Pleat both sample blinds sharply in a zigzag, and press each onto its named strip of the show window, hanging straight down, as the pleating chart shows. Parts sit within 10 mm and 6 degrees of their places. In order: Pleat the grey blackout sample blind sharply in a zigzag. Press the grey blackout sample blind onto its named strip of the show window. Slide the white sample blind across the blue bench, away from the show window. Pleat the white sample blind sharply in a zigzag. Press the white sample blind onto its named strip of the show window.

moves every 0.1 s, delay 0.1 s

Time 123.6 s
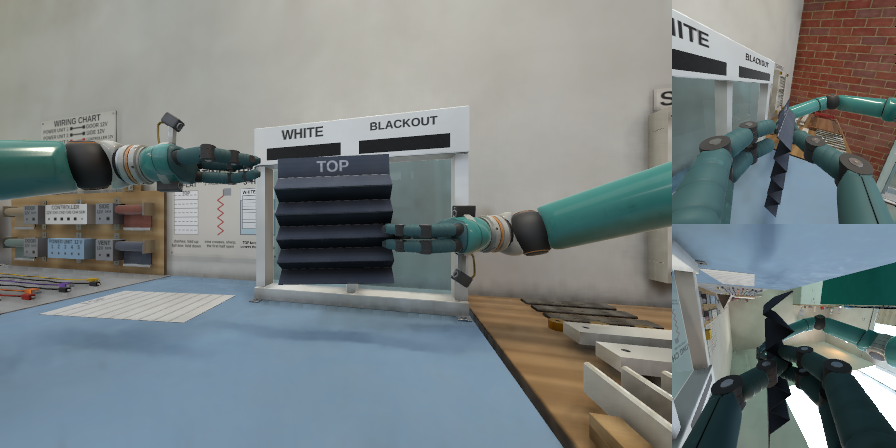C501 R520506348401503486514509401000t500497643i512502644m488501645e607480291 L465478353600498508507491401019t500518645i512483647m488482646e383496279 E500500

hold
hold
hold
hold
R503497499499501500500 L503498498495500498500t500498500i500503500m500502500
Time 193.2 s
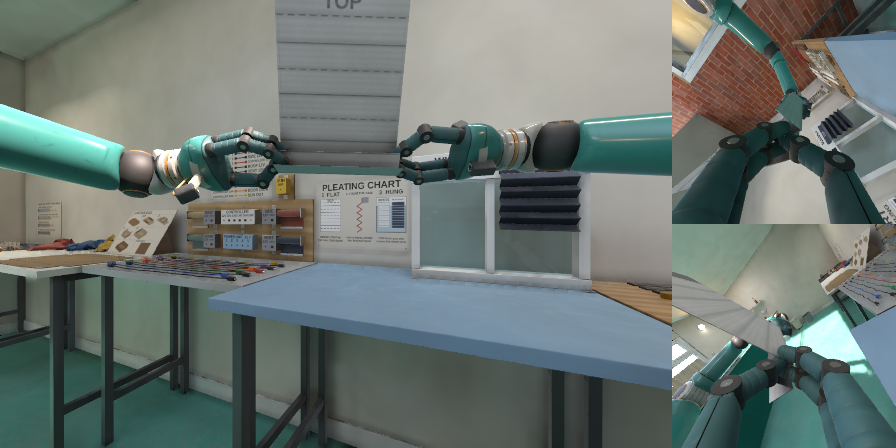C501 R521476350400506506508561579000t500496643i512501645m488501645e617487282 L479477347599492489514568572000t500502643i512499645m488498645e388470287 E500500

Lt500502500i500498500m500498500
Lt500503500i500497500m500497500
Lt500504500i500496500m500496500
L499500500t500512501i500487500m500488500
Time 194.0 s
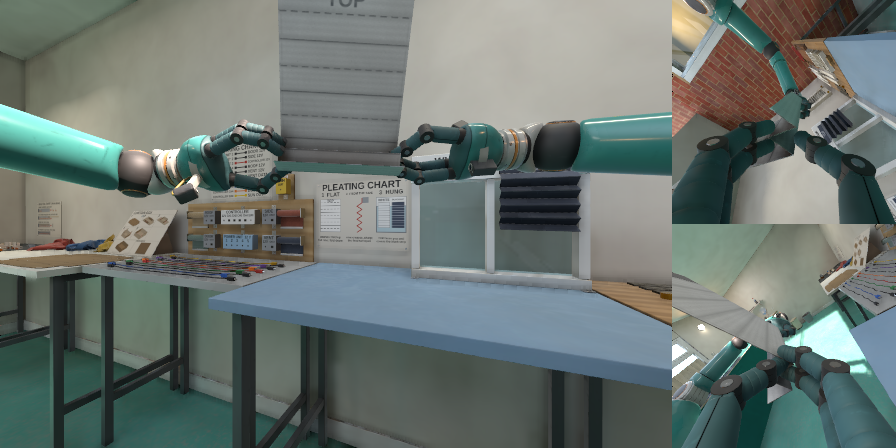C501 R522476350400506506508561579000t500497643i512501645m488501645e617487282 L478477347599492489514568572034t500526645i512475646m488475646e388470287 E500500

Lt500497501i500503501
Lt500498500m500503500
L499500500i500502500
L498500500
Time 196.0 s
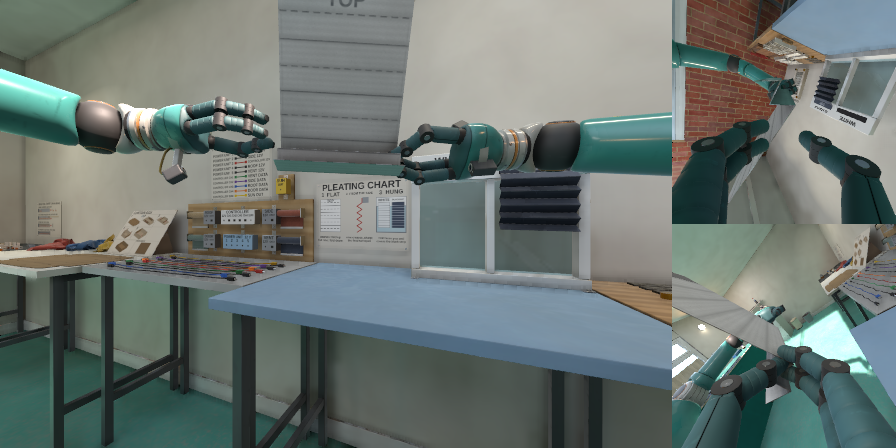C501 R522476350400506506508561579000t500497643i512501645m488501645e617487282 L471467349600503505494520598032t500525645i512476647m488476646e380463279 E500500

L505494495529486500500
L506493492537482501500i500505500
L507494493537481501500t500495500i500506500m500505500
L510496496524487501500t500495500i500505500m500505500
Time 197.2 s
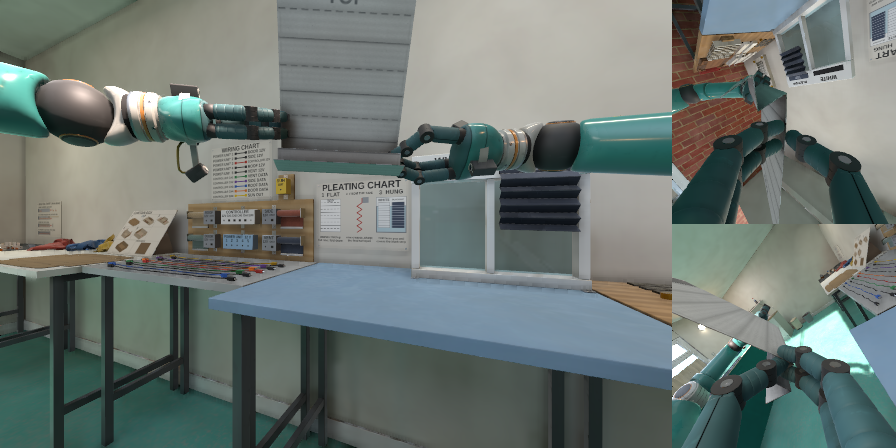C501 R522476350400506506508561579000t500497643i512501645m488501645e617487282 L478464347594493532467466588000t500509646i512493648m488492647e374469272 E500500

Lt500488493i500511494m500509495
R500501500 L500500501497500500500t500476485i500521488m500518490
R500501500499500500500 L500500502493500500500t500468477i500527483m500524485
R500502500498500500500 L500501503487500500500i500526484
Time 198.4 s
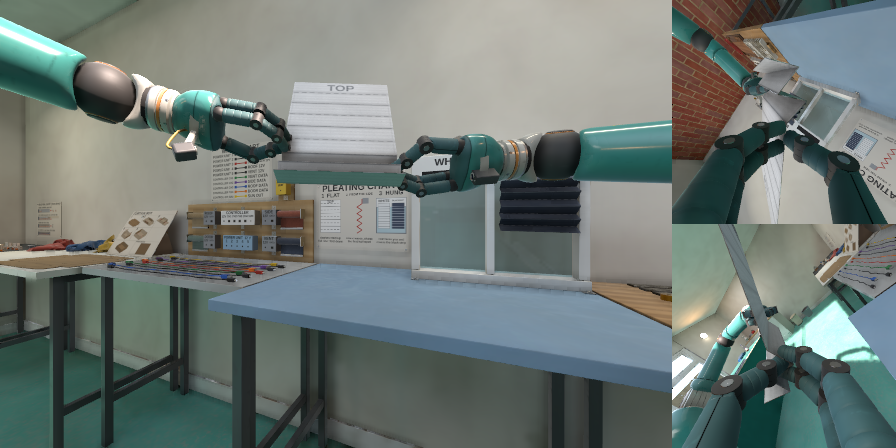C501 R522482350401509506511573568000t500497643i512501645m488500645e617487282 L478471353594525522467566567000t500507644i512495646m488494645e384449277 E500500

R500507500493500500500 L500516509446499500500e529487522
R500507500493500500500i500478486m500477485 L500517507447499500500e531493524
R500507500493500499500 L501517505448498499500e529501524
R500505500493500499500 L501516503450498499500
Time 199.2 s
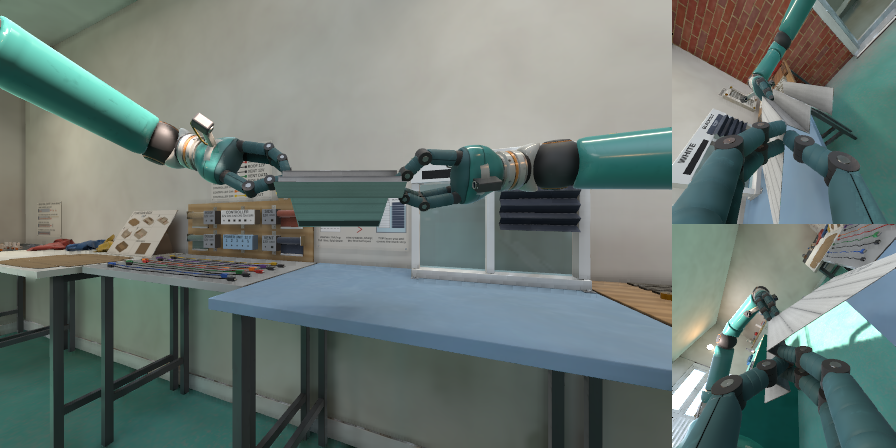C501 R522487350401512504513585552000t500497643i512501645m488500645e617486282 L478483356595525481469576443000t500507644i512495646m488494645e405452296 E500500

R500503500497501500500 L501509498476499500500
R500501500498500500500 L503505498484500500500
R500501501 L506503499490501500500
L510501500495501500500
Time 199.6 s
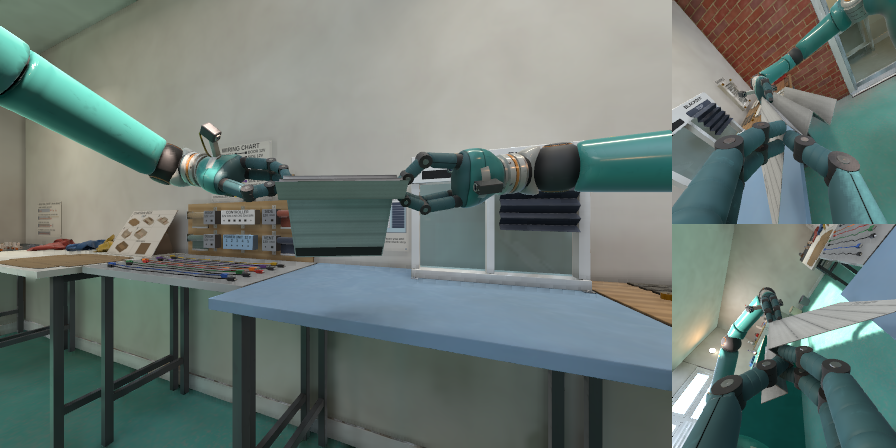C501 R523488350401513504513586549000t500497643i512502645m488499645e617486282 L478485355595519476470559425000t500507644i512495646m488494645e408456298 E500500

R498500500500500500500 L513501499
L514500498
L513500498
Rt500527481m500478487 L512499498504501500500e504493500
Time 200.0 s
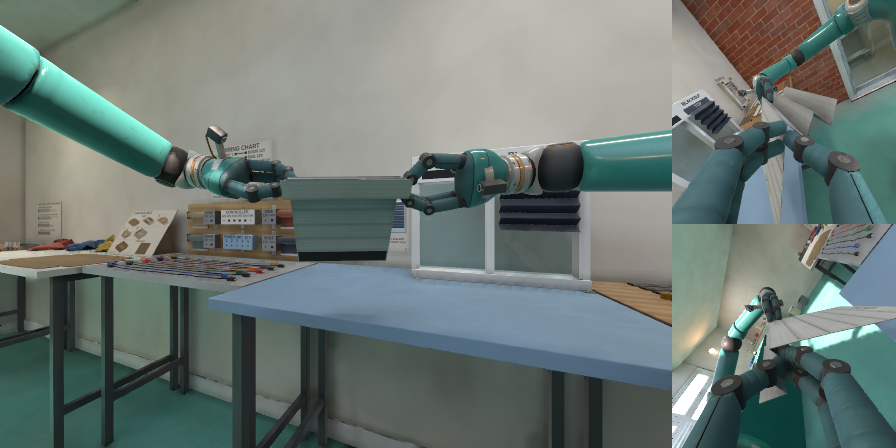C501 R524488350401513504514587548000t500497643i512502645m488499644e618486281 L480486356595518476470557424000t500507644i512495646m488495645e409456299 E500500

L511499498508501500500
L510498498511501500500
L509498498511501500500
L509499498507501500500
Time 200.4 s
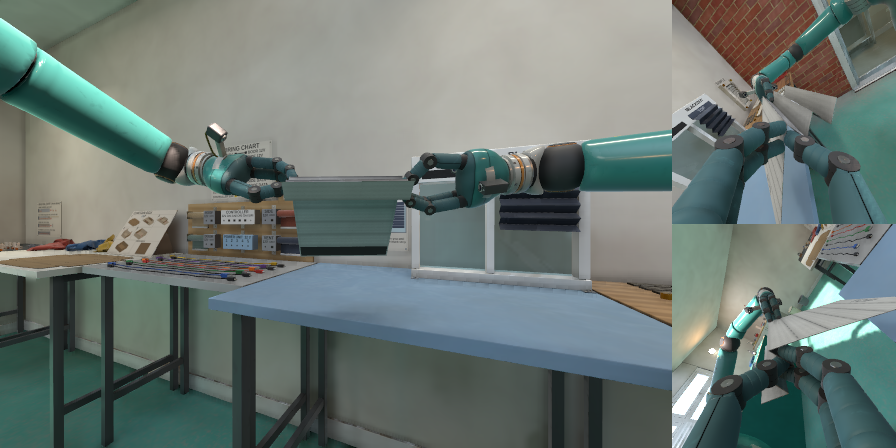C501 R524488350401513504514587548000t500499642i512502645m488499644e618486281 L481485356595521479470567432000t500507644i512496645m488495645e408454298 E500500

Rt500524483i500477486 L509500498
hold
hold
L499500498505501501500t500476485i500519490m500517491
L493499499509501501500t500491496i500507498m500506498
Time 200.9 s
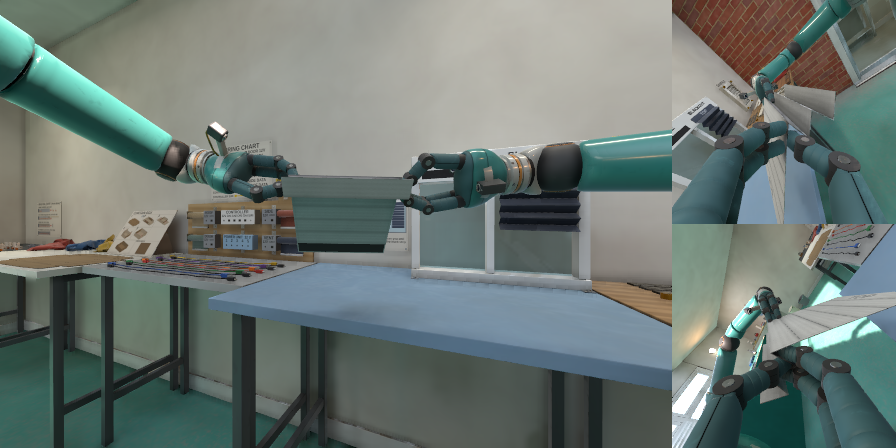C501 R524488350401513504514586548000t500499641i512502645m488498644e618486282 L481485356595522479470568433000t500508644i512496645m488495644e408454297 E500500

L491498500513500500500t500501500i500499500m500499500
L493498501516500500500t500502500i500498500m500498500
L495498501517500501500t500502499i500497499m500497499
L498497501516500500500t500503499i500497499m500496500
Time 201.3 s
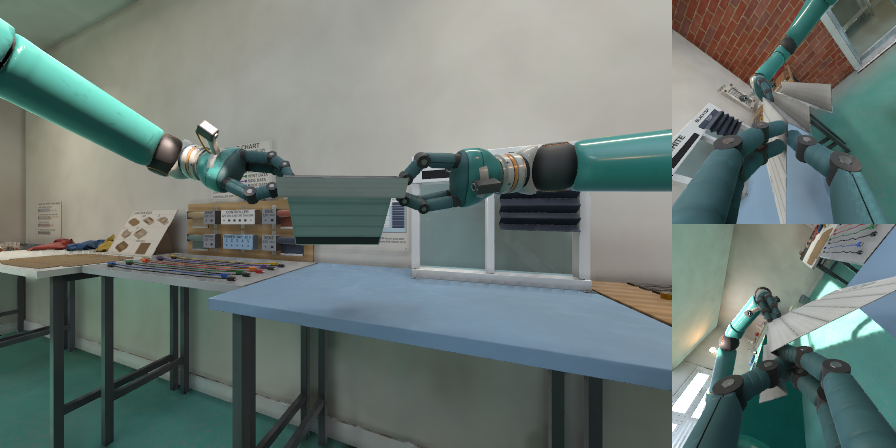C501 R522488350401513504513586549000t500499642i512502645m488498645e617486282 L478484356595526484470580448000t500511645i512493646m488494645e404452295 E500500

L499499499520500495500t500509500i500490500m500491501
L500501497526500489500t500507501i500489501m500491502
L499502496534500484500i500492501e479516492
Re500500500 L500502496541501480500i500497501m500496501e481524493
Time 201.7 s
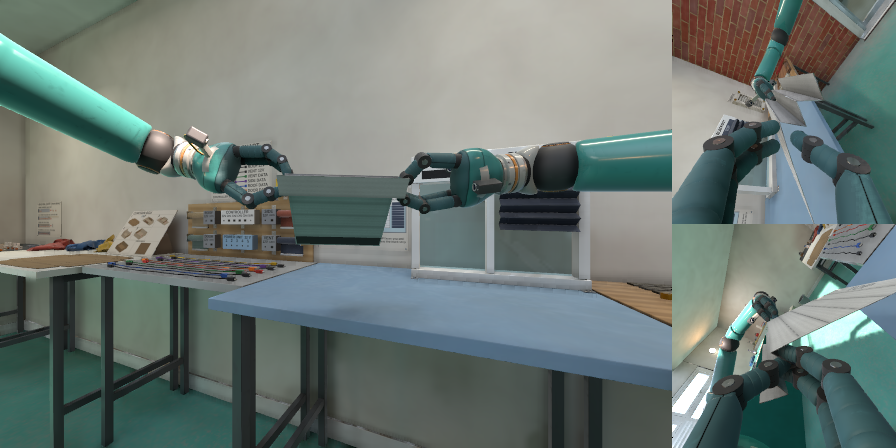C501 R522488350401513504513586549000t500499642i512502645m488498645e617486282 L478484356598519492479595478016t500518645i512483646m488486646e397455291 E500500

Rt500523484i500476485 L500502496545501479500t500501500e485531496
L500502497543500480500m500498500e492533501
L500502498533500484500
L500501498521500490500
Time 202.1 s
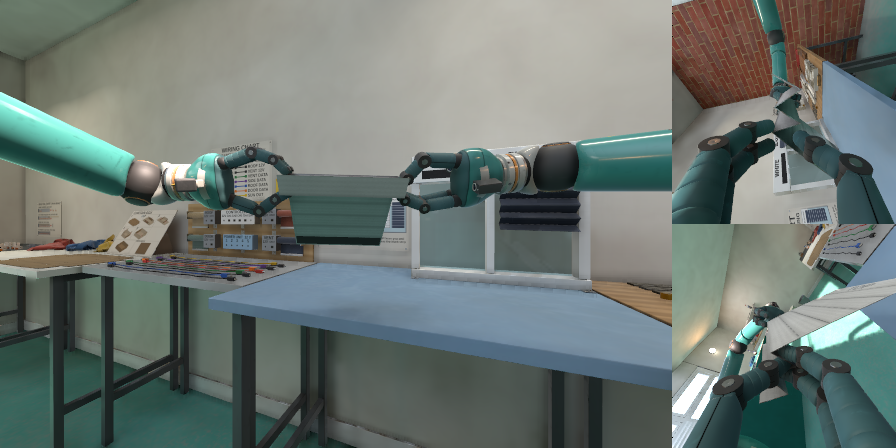C501 R522488350401513504513586549000t500499642i512502645m488498645e617486282 L478484354600492495510590542020t500519645i512482647m488483646e393468291 E500500

L500501499510500495500
hold
hold
L501500500500500500500
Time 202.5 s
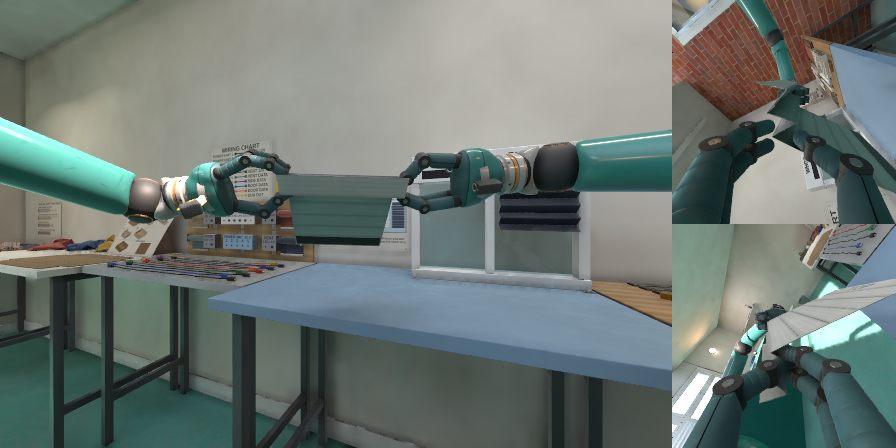C501 R522488350401513504513586549000t500499642i512502645m488498645e617486282 L478485354599488494514585550020t500519645i512482647m488482646e393470291 E500500

hold
L500500500
hold
hold
L501501499493500502500t500496500i500506500m500504500
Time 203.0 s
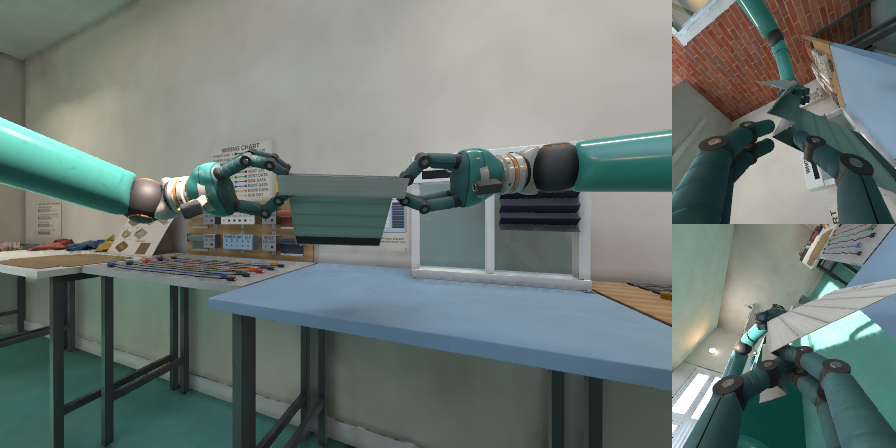C501 R522488350401513504513586549000t500499642i512502645m488498645e617486282 L478485354599488494514585550020t500519645i512482647m488482646e393470291 E500500

L502502498486499503500
L502501497486499502500t500496500m500504500
L502501498490499501500t500496500i500506499m500504500
Lt500496500i500506499m500504500
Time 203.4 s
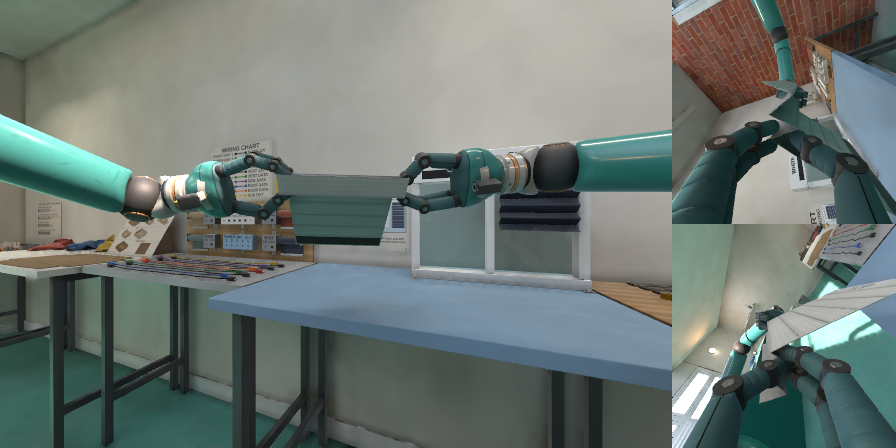C501 R522488350401513504513586549000t500499642i512502645m488498645e617486282 L479485353599490497511593534010t500514645i512488647m488486646e391468290 E500500

Lt500496500i500505500m500504500
Lt500496500i500504500m500504500
Ri500475484m500479486 Lt500496500i500504500m500505500
Lt500496500m500505500
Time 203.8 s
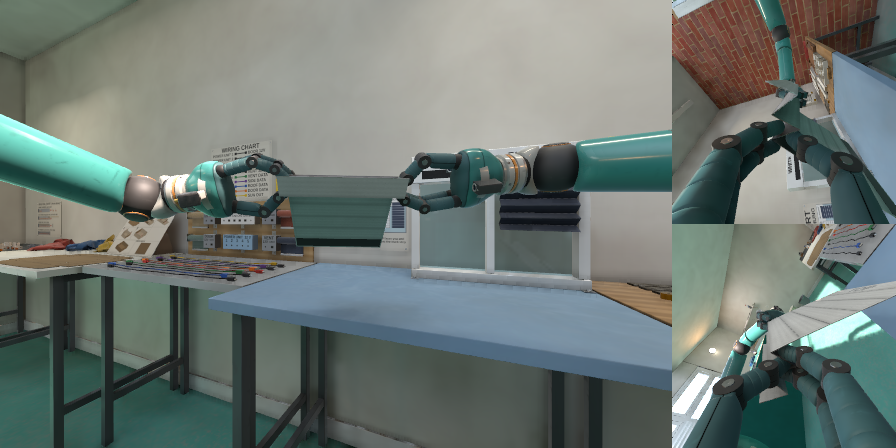C501 R522488350401513504513586549000t500499642i512502645m488498645e617486282 L479485353599490497510594534001t500510645i512494646m488490647e391468290 E500500

Lt500495500m500505500
Lt500495498i500504498m500504498
Lt500486493i500512495m500511495
Lt500478487i500519491m500518491
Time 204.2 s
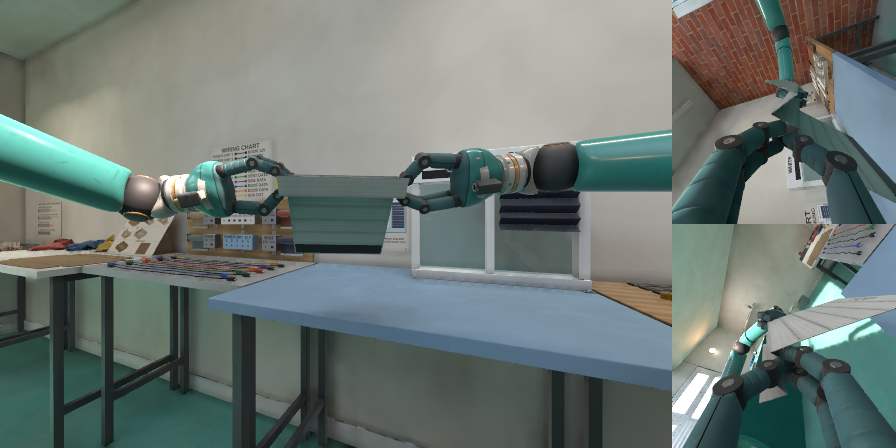C501 R522488350401513504513586549000t500499642i512502645m488498645e617486282 L479485353599490497510594534000t500506645i512496646m488494646e391468290 E500500

Lt500478486i500519490m500518490
Rt500517489i500481488m500484490 Lm500516491
Rt500506497i500493497m500494497 Lt500480488
Rt500499500i500501500m500501500 Lm500515492
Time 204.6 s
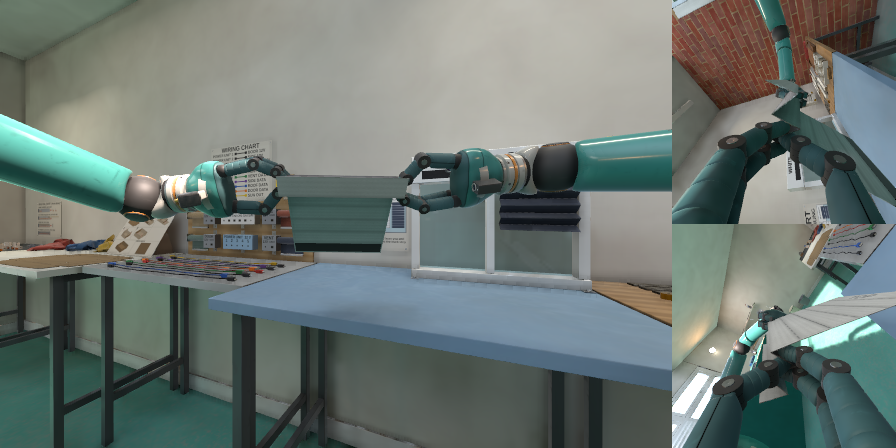C501 R522488350401513504513586549000t500499642i512502645m488498645e617486282 L479485353599490497511594534000t500503643i512498645m488497645e391468290 E500500

Rt500498500i500502500m500502500
Rt500497500i500503500m500503500
Rt500496500i500504500m500505500
Rt500483502i500515500m500520501
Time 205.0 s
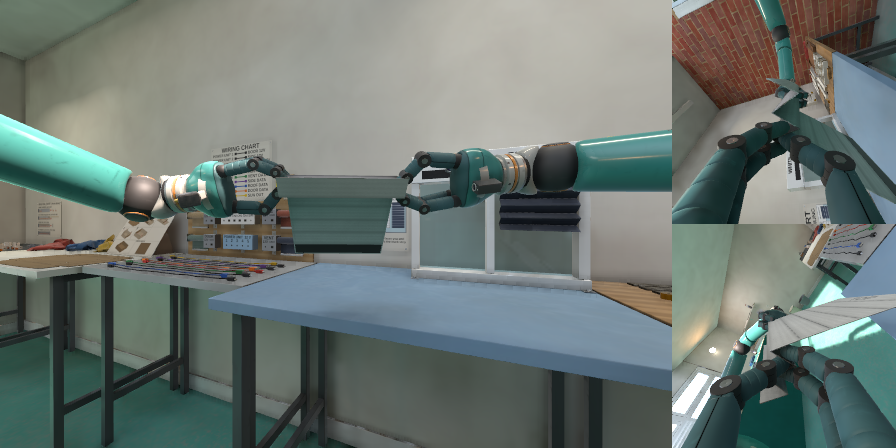C501 R522488350401513504513586549000t500497641i512505645m488499644e617486282 L479485353599490497511594534000t500503644i512498645m488497645e391468290 E500500

Rt500472503i500522500m500528501
Rt500468503i500521500m500533501
Rt500485502i500512501m500518501
Rt500500501i500502501m500503501
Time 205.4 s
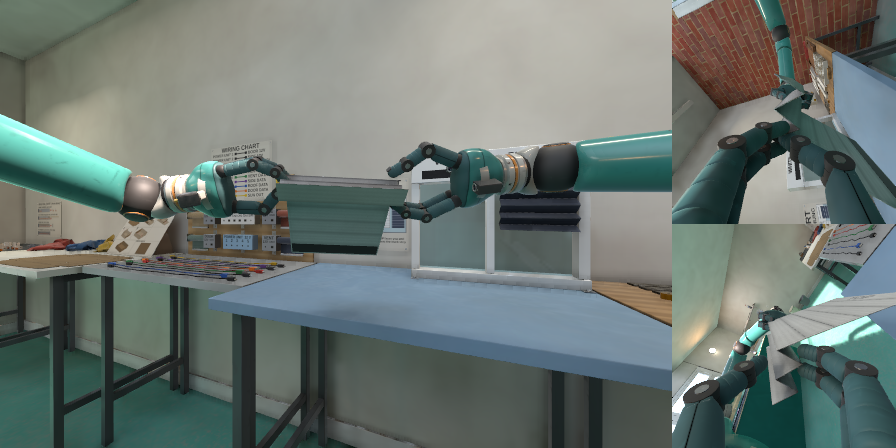C501 R522488350401513504513586549043t500468645i512526646m488529645e617486282 L479485353599490497510594534000t500503643i512498645m488497645e391468290 E500500

Rt500507501i500498501m500495501
R501500500
Ri500498500
R503500500
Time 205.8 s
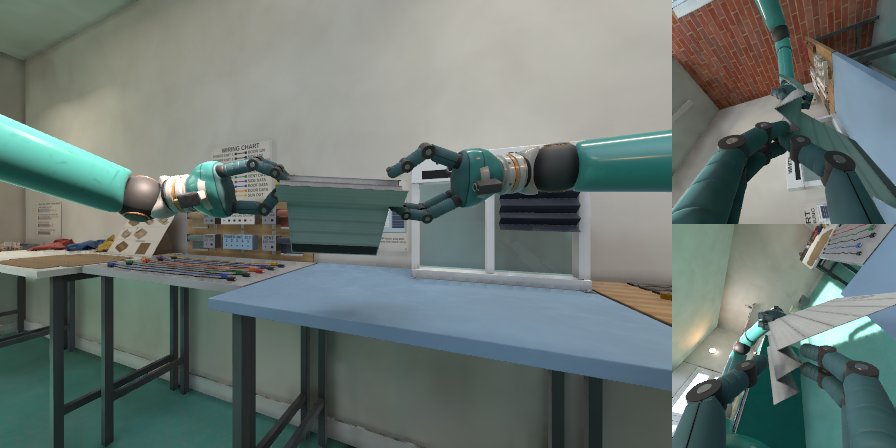C501 R522488350401513504513586549033t500474646i512525646m488525646e617486282 L479485353599490497510594534000t500503643i512498645m488497645e391468290 E500500

R507500500
R512500500499500500500
R514501503495500501500
R514501506489499503500
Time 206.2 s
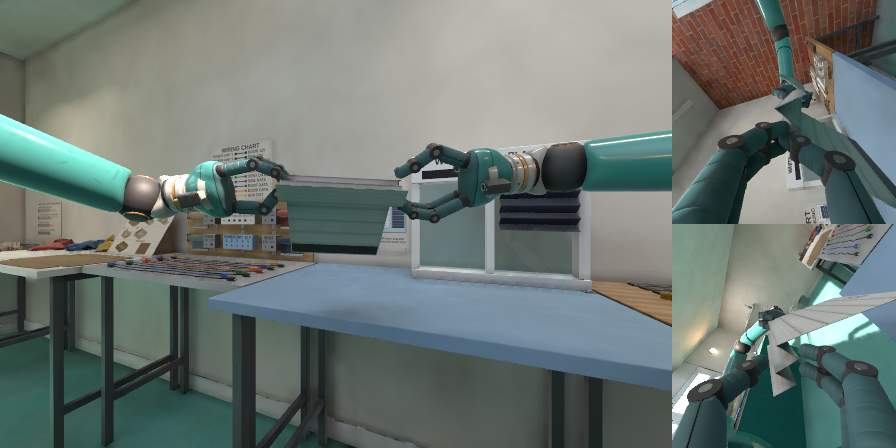C501 R527488350401513504513588546032t500475646i512524646m488524646e618486281 L479485353599490497510594534000t500503643i512498645m488497645e391468290 E500500

R509501510480499506500
R506501514473499508500
R504501516470499509500e486502514
R503501515471499508500
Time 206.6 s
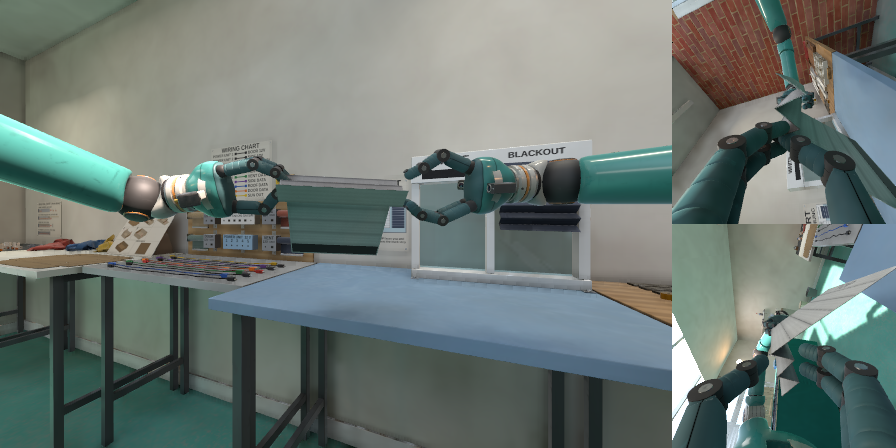C501 R530488356400503499503599511032t500475646i512524646m488524646e614488285 L479485353599490497510594534000t500503643i512498645m488497645e391468290 E500500

R503501511477499506500
R502501507484499504500
R501500504492500502500
R500500502498500501500
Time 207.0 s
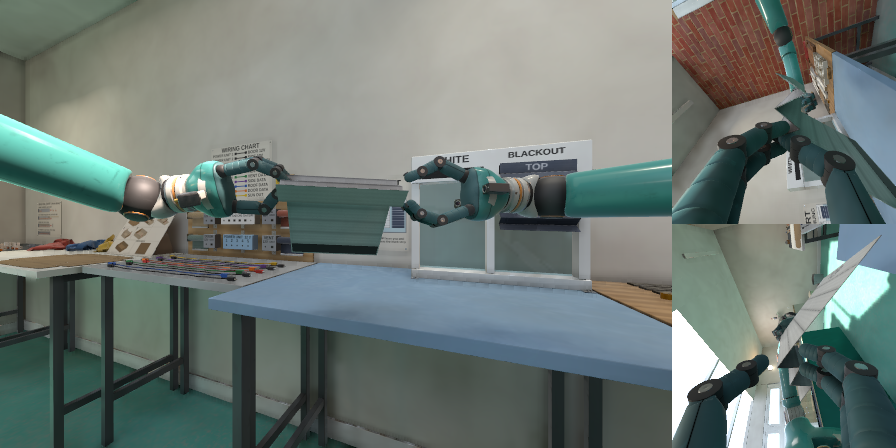C501 R531488359400497498497599486032t500475646i512524646m488524646e611489288 L479485353599490497510594534000t500503643i512498645m488497645e391468290 E500500

hold
R500500500500500500500
hold
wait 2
R496505502484502507500t500505500i500495500m500496500
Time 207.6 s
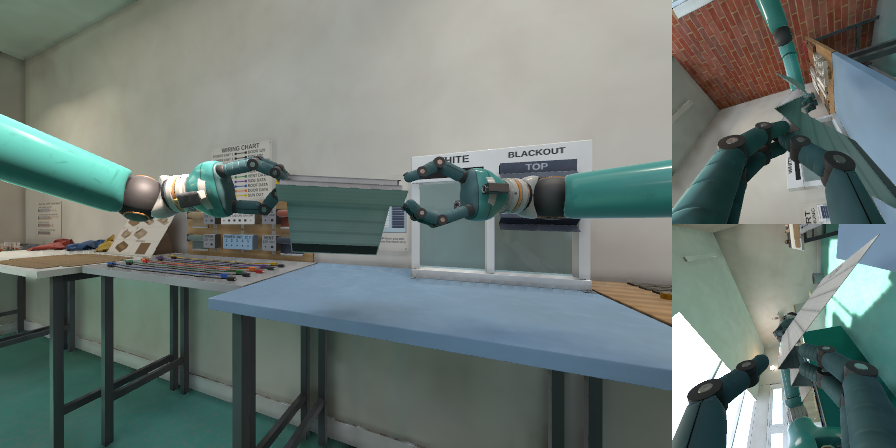C501 R531488359400497498497599485032t500475646i512524646m488524646e611489288 L479485353599490497510594534000t500503643i512498645m488497645e391468290 E500500

R492510504467504514500
R490514504457505517500t500505500m500496500
R490512504457505517500t500505500i500495500m500496500e507516489
R488508502472504512500t500505500i500495500m500496500e504509494
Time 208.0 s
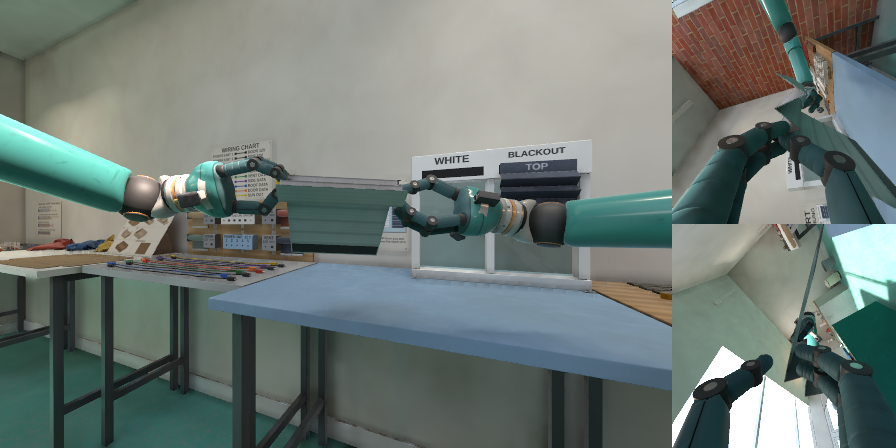C501 R527492361403478513475573436022t500480646i512519646m488520646e612496284 L479485353599490497510594534000t500503643i512498645m488497645e391468290 E500500

R487503501t500505500m500496500e499504500
R489500500t500505500i500495500m500496500e497502502
R493500500t500505500i500495500m500496500
Rt500505500i500495500m500496500
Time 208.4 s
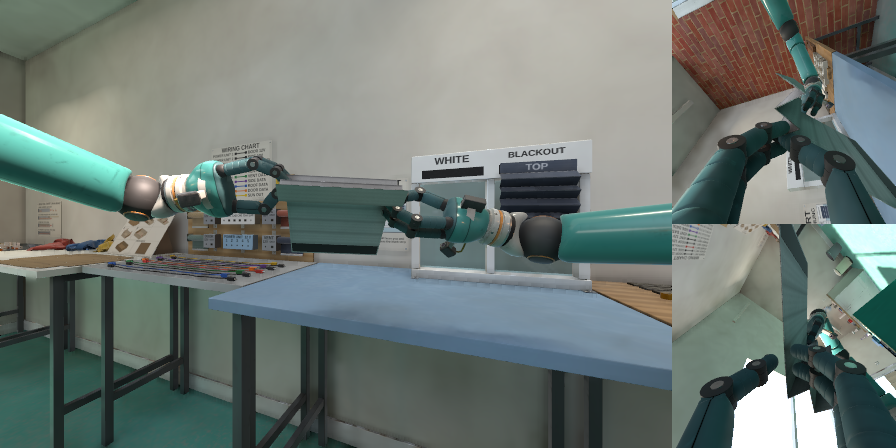C501 R522493361405475517471566431011t500487646i512513647m488515646e612497284 L479485353599490497510594534000t500503643i512498645m488497645e391468290 E500500

Rt500505500i500495500m500496500
Rt500505500i500495500m500496500
R500499500t500505500i500495500m500496500
Rt500504500i500495500m500496500
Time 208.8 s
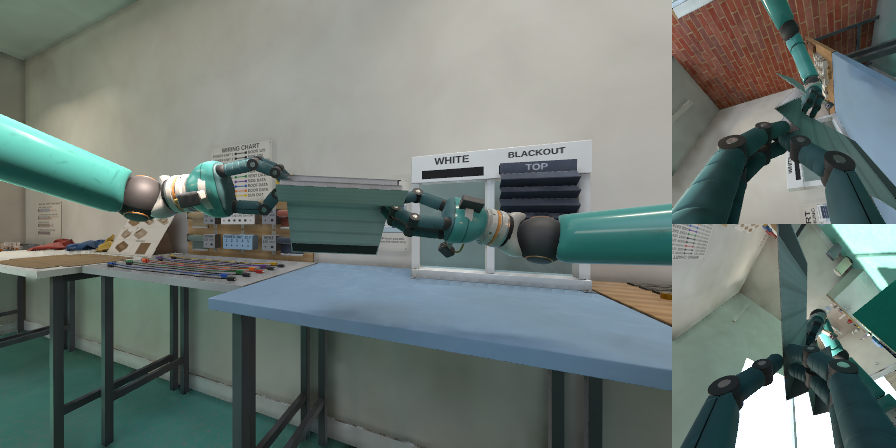C501 R522493361405475517471566431001t500492646i512509647m488511646e612497284 L479485353599490497510594534000t500503643i512498645m488497645e391468290 E500500

Rt500500499i500500499m500496501
R500499500504500500500t500500499i500501499m500495500
R500498500509500500500t500514493i500489495m500492496 L500499499499500500500
R500497500516500500500t500527485i500479490m500484491 L500498499498501500500
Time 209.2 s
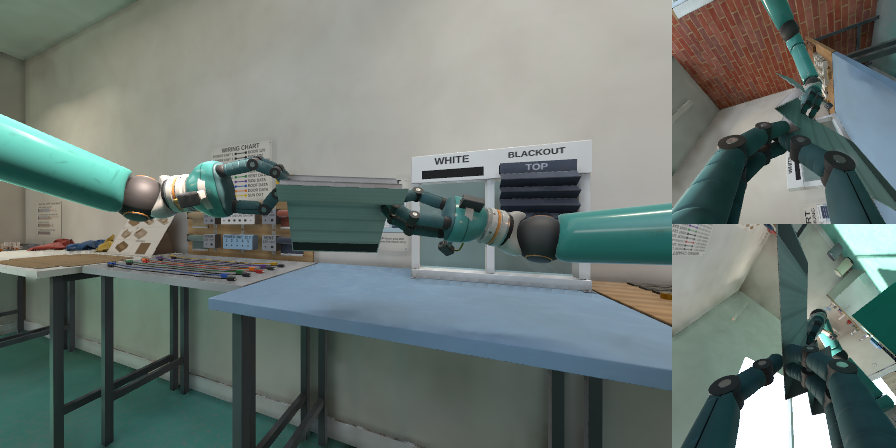C501 R522492361405474515471570435000t500492645i512508646m488507647e611498285 L479485353599490497510594533000t500503643i512498645m488497645e391468290 E500500

R500496500523501500500t500534477i500472485m500477486 L500497498498501500500
R500493501531501500500m500476486 L500497498498501500500
R500491500537501500500 L499497498497501500500
R500488498543502501500 L499496497496501499500t500479486i500518490m500516491
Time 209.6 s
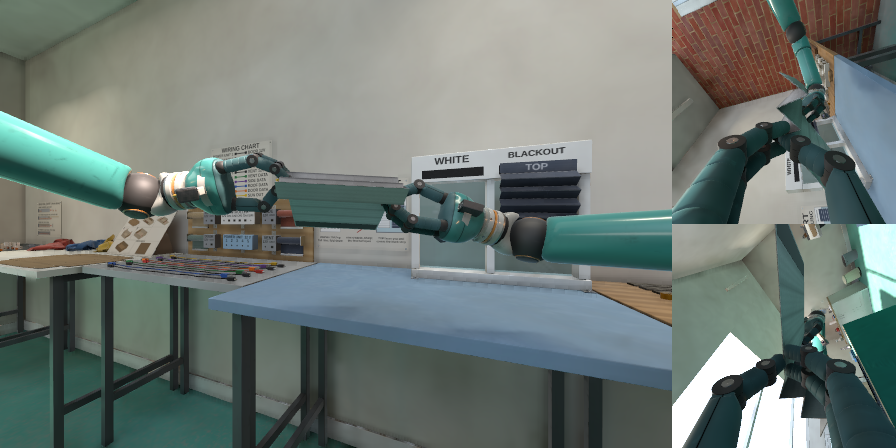C501 R522489361405470503470591471000t500495645i512507646m488507646e604502289 L479484352599490496511595530000t500503643i512498645m488497645e391467290 E500500

R500487497548502501500 L500495497496501499500t500476484i500520488m500519489
R500486495550502501500e478492516 L500495497496501499500t500474481i500522486m500521487
R500486493551502501500e481487515 L500495497496501499500t500475482i500522487m500521488
R500487491551502500500e485487513 L499495497495501499500t500480487i500518490m500516491
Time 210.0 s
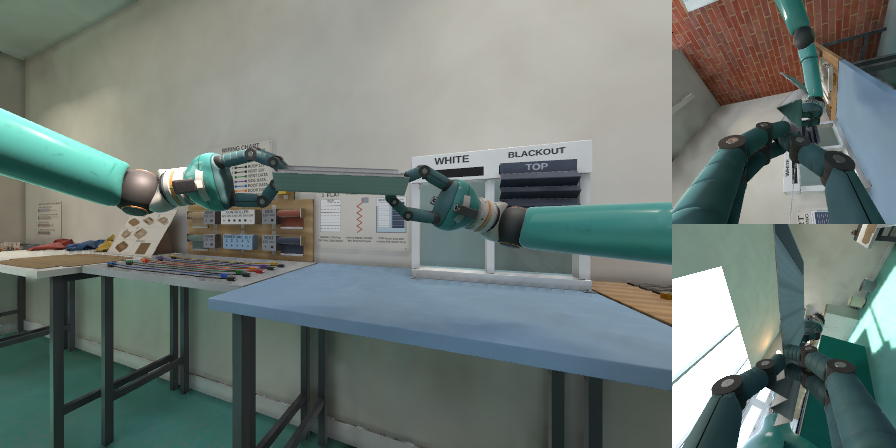C501 R522483359405473484468586540000t500495645i512507646m488507646e595499295 L479482351599488495513596524000t500502643i512499645m488497645e390466289 E500500

R499488490550502500500e490486510 L499495497495501499500t500482488i500516491m500515492
R499489490546501501500 L500496497496501500500
R500491490542501501500 L500496497497501500500
R500494492535501500500 L500497498498501499500
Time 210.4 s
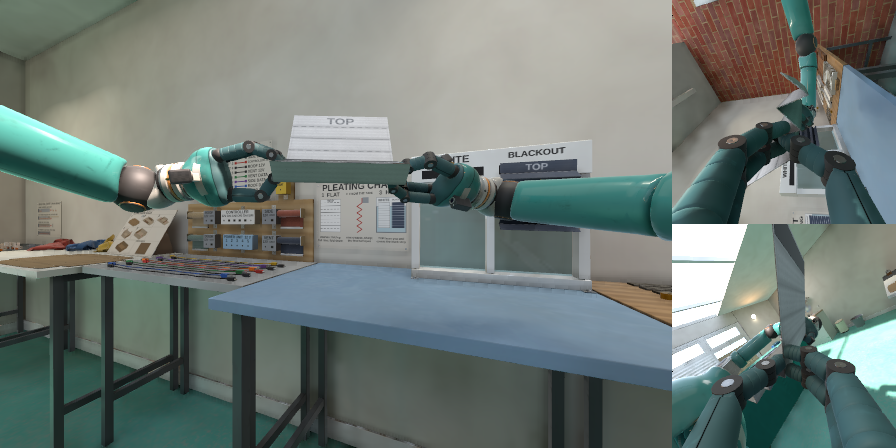C501 R522479354405487471468540586000t500495645i512507646m488507646e593494298 L479480349599487494514597518000t500503643i512498645m488497645e390465288 E500500

R499495493528500500500 L500497498498501499500
R497496495519500500500 L500498499498500500500
R494498496511500500500
R491500498505500500500 Lt500478486i500519490m500518491
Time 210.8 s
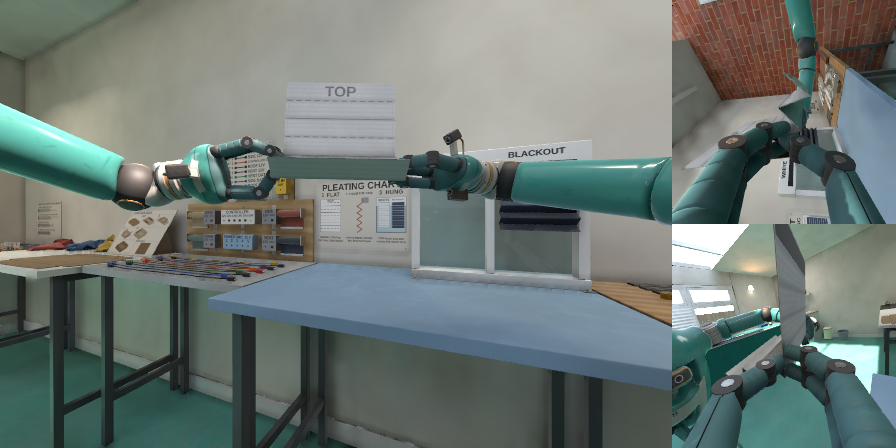C501 R522478352405496469469511594000t500495645i512507646m488507646e594493298 L478479349599486495515598515000t500502643i512499645m488497645e389465288 E500500

R487500499 Lt500476483i500521488m500520488
R486500499500499500500 Lt500473481i500523487m500523487
R487500498 Lt500474481m500523486
R489501499496499500500
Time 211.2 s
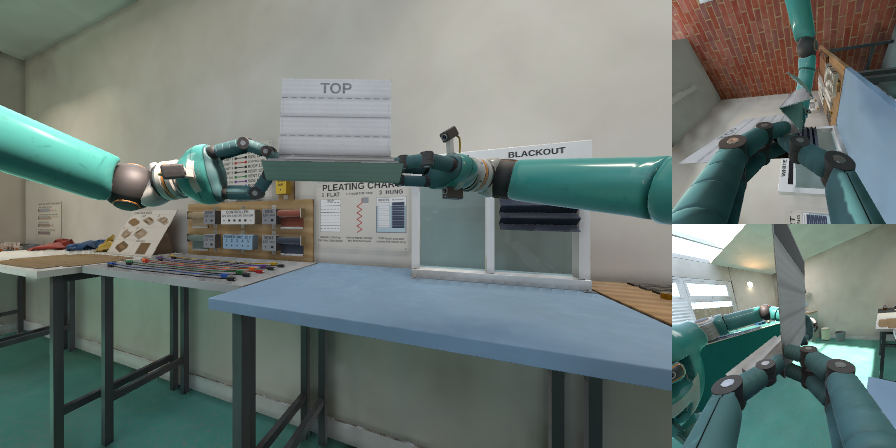C501 R520478352405497470470509595000t500495645i512506646m488507645e593493298 L477479349599486495514598515000t500501642i512499645m488497645e389465287 E500500

R490501499492499500500 Lm500522487
R491501499489498500500
R491501499488498500500
R491501499492499500500
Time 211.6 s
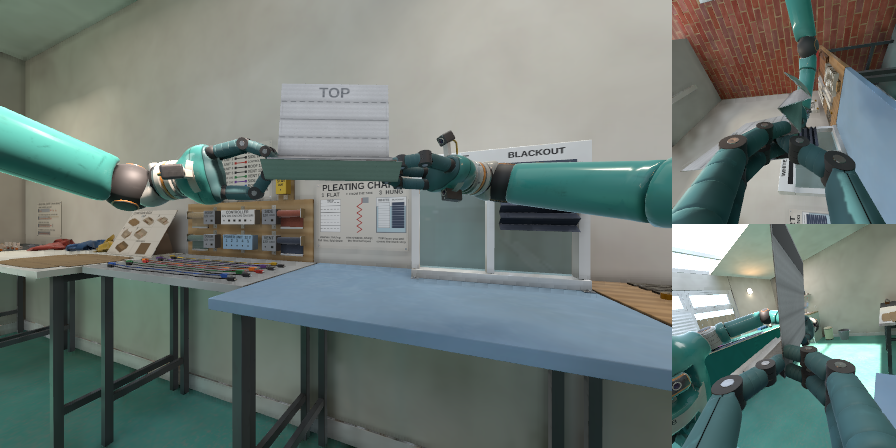C501 R520478353405493470469522593000t500495645i512506646m488507645e593494298 L477479349599486495514598515000t500501642i512499645m488497644e389465287 E500500

L509499499500501500500
R492500498
hold
R493500498t500525484i500480490m500482491
R499500498t500509495i500493497m500494497 L508500498504501500500
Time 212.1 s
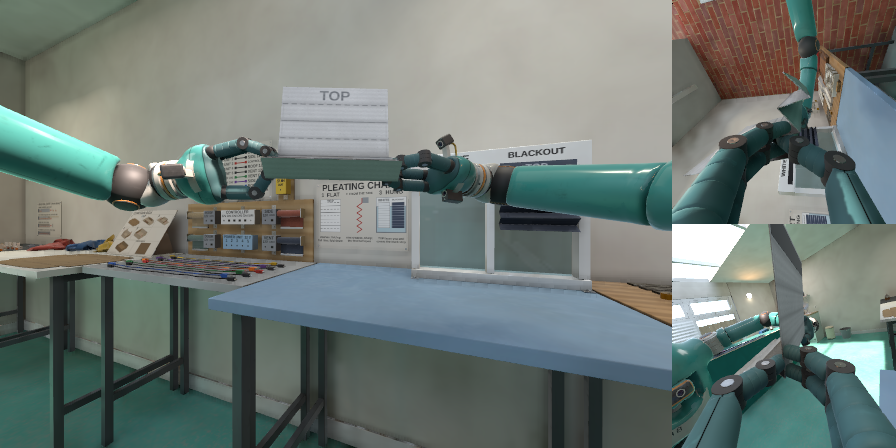C501 R520478353405492471470524592000t500495645i512506646m488507645e593494298 L477479349599486495515598515000t500501642i512499645m488497644e389465287 E500500

R505500498500499500500t500499500i500501500m500501500 L508501498509501500500
R506500498502499500500t500498500i500502500m500502500 L507502498514500500500
R505500499503499500500t500498500i500503500m500503500 L504502498519500500500e504501504
R503500499505500500500t500497500i500504500m500504500 L501503498522500500500e503501503
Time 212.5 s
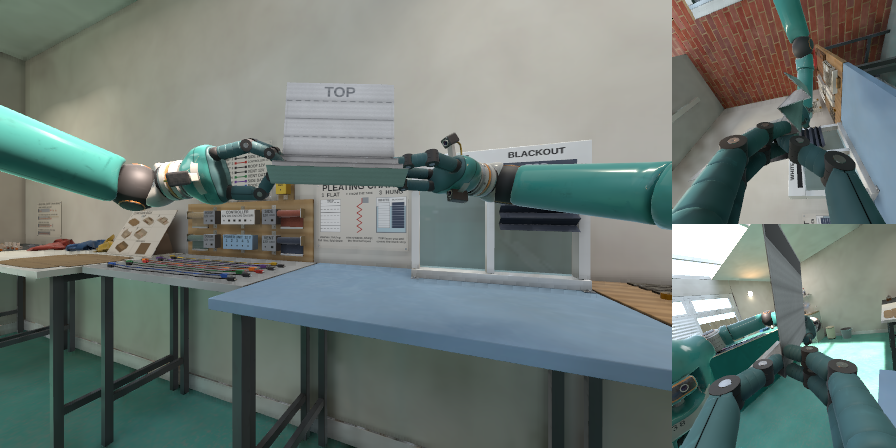C501 R522478352405493469469521593001t500491645i512508646m488510646e594493298 L479479348599487492515593533000t500501642i512499645m488498644e390466288 E500500

R501499499506501500500t500489500i500510501m500510501 L500504499523500500500t500479486i500519489m500518490
R500500497503504497500t500490500i500508501 L500504500523500500500t500483490i500515492m500514493
R500500495498509494500m500506501e527498485 L500503500524500500500
R501502494489514492500i500503500m500501500e538499476 L500503499523500501500
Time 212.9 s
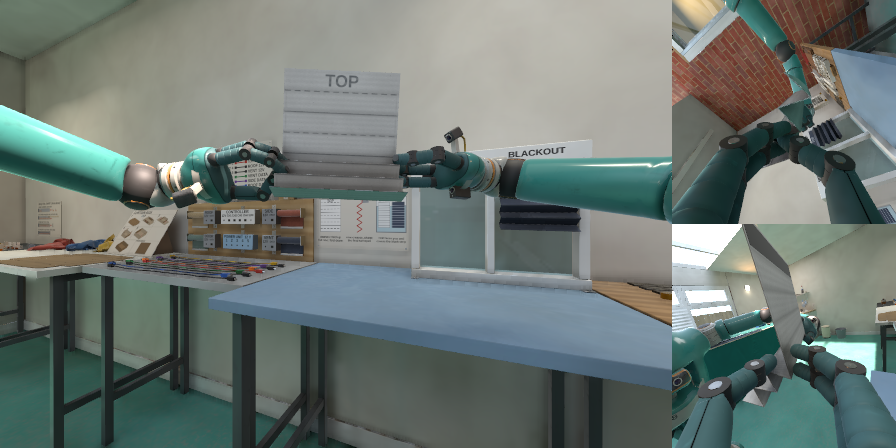C501 R522478351403499475476518595019t500482645i512516647m488519647e600493294 L479481348599491488515576563000t500502643i512499645m488497645e391467289 E500500

R500503493480518492500e542497471 L500504499522499501500
R499504494473520493500e539492471 L500503500518500500500
R499503495471519495500e533485474 L500502501513500500500
R500502497475514497500 L500501501507500500500
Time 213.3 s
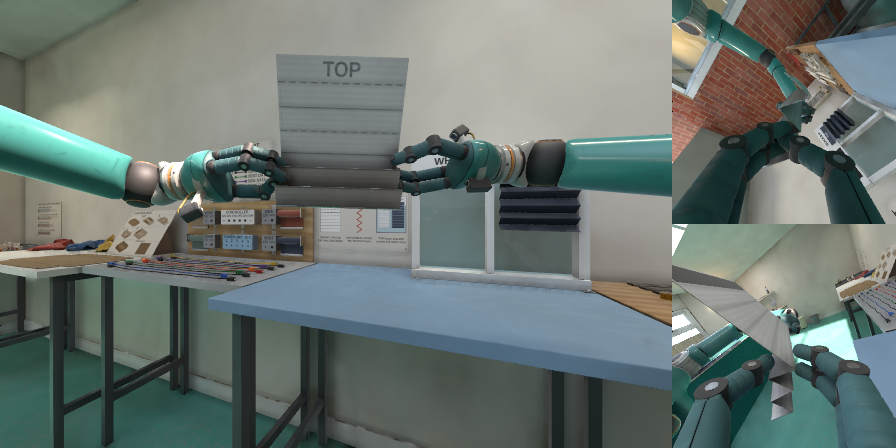C501 R522480349400506502505552585020t500481645i512518646m488519646e616490283 L479482348599495486514556581000t500502643i512499645m488497645e391468290 E500500

R500502499482509498500 L500501500
R499500500491505499500
R500500500
R500500500499500500500
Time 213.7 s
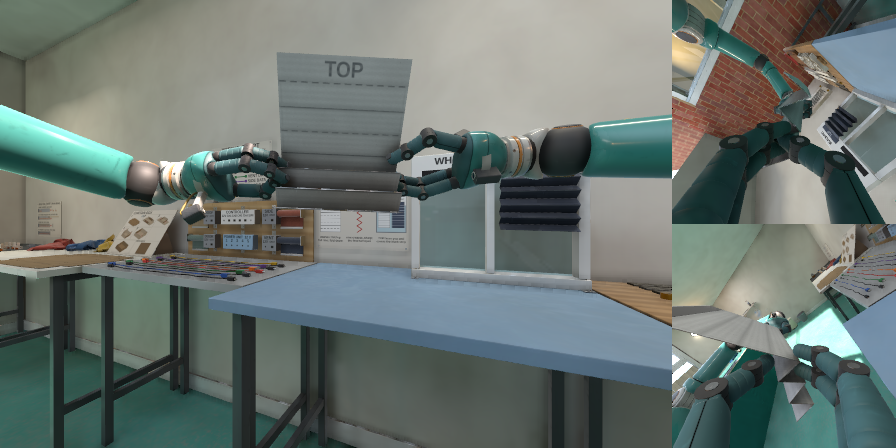C501 R522480349401509510514565574020t500481645i512518646m488518646e619486280 L479482348599496486514555583000t500502643i512499645m488497645e391468290 E500500

hold
hold
Lt500481488
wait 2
R500501501510498501500t500505500i500495500m500495500
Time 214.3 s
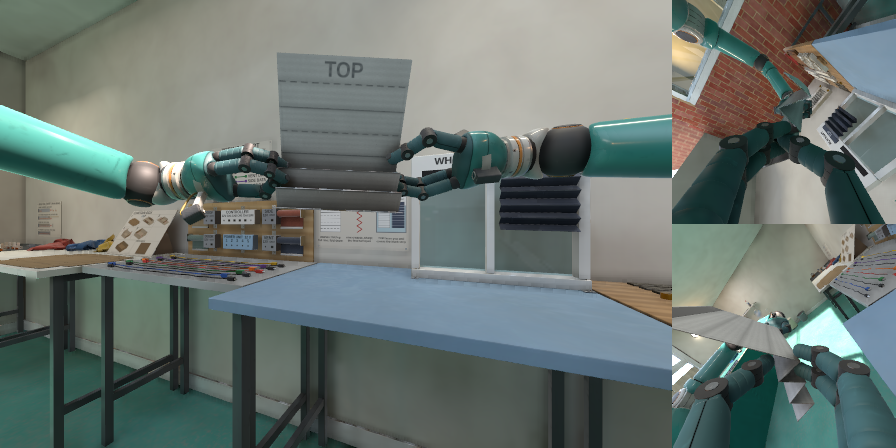C501 R522480349401509510514566574020t500481645i512518646m488518646e619486280 L479482348599496486514555582000t500502643i512499645m488497645e391468290 E500500

R501502501518497501500
R501502501517497501500
R501501501512498501500t500505500i500495500m500495500
R500501500506499501500t500505500i500495500m500495500
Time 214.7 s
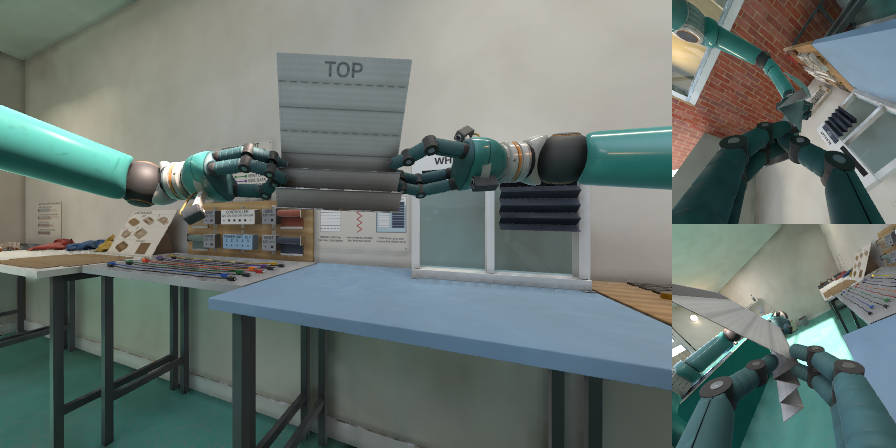C501 R522481350400505507509548587010t500486645i512513647m488513646e617491281 L479482348599496486514555582000t500502643i512499645m488497645e391468290 E500500

Ri500495500m500495500
Rt500505500i500495500m500495500
Rt500505500i500495500m500495500
Ri500495500m500495500
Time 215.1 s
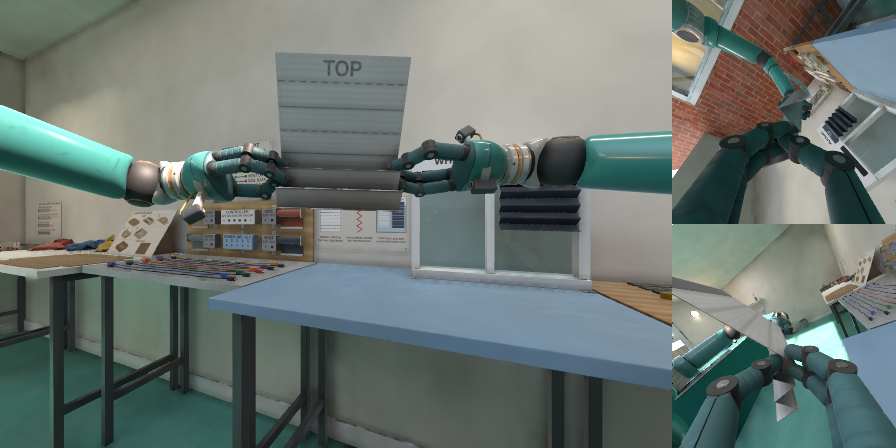C501 R522481349400504507508546588000t500492645i512507647m488508647e617492281 L479482348599496486514555582000t500502643i512499645m488497645e391468290 E500500

Rt500509496i500493497m500493497
Rt500521488i500483491m500483491
Rt500530478i500475485m500475485
Rt500529479i500476485m500476486
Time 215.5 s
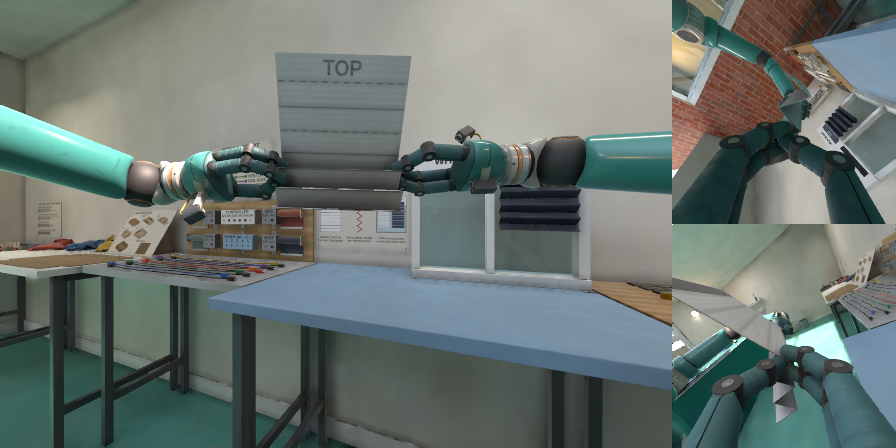C501 R522481349400504507508546588000t500497643i512503645m488503645e617492281 L479482348599496486514555582000t500502643i512499645m488497645e391468290 E500500

Rt500527480 Lt500480487i500516491m500516492
Rt500526481i500477486 Lt500477484i500519489m500518490
Rt500524484i500479488m500481489 Lt500481488i500515492m500515492
Rt500519488i500483491m500485492 Lt500493497i500505498m500505498
Rt500522485i500481489m500482490 L498500500t500501500i500499500m500499500
